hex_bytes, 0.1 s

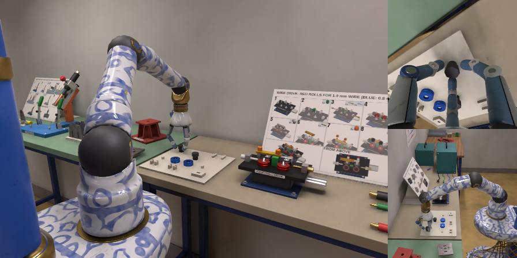R -58 362 1073, -1 100 -1, 100 1 -4, 34, tips 0 -25 147, 22 12 146, -22 12 146. Base. Camera 389, 0 26 97, 100 2 0

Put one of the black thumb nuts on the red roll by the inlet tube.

800800800800800800CC28008208007E17F07FC8247EE7F6800800800
